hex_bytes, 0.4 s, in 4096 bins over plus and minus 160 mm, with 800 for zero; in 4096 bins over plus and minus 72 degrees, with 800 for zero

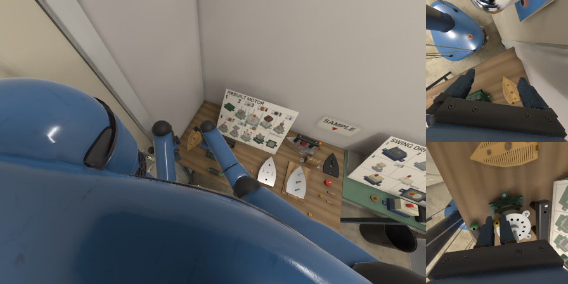R -23 801 368, 0 100 0, 47 0 88, 16. L -208 746 327, 0 100 0, -47 0 88, 94. Base. Camera 903, 0 89 46, 100 0 0

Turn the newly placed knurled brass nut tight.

800800800800803937E2980080080080080080000A800800800
